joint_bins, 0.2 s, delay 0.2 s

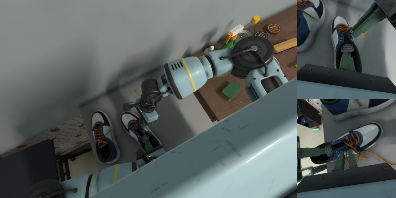R joints 116 29 -107 99 -66 53 -23, 455 -22 101, -16 46 -87, 97 -7 -22, 13. L joints 111 12 -115 135 32 -94 -60, 374 11 89, 67 -14 -73, -19 -98 2, 0. Torso joints 441. Base. Camera 307 -37 744, 33 -11 -94, -59 -80 -11

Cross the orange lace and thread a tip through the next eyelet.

128 128 128 128 128 128 128 14 128 128 128 128 128 128 128 0 128 128 128 128
